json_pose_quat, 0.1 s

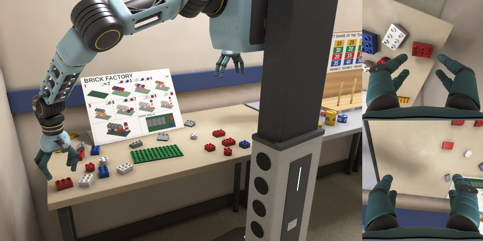R 367 -185 257, 0 0 -100, 0 100 0, 112, tips 19 -66 131, 19 66 131, -19 66 131, -19 -66 131. L 271 612 59, 9 1 -100, -14 99 0, 57, tips 19 37 131, 19 -37 131, -19 -37 131, -19 37 131. Base. Camera -605 715 510, 79 -51 -35, -55 -84 -2
{"right": {"position": [0.367, -0.185, 0.257], "rotation": [0.000, 0.000, -1.000, -0.001], "gripper": 0.112, "thumb": [0.019, -0.066, 0.131], "index": [0.019, 0.066, 0.131], "middle": [-0.019, 0.066, 0.131], "ring": [-0.019, -0.066, 0.131]}, "left": {"position": [0.271, 0.612, 0.059], "rotation": [0.046, -0.070, 0.996, 0.003], "gripper": 0.057, "thumb": [0.019, 0.037, 0.131], "index": [0.019, -0.037, 0.131], "middle": [-0.019, -0.037, 0.131], "ring": [-0.019, 0.037, 0.131]}, "base": [0.000, 0.000, 0.000]}

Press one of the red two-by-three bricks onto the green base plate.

{"left": {"position": [0.268, 0.613, 0.051], "rotation": [0.046, 0.003, 0.999, -0.001], "index": [0.019, -0.038, 0.131], "middle": [-0.019, -0.038, 0.131], "ring": [-0.019, 0.038, 0.131]}}
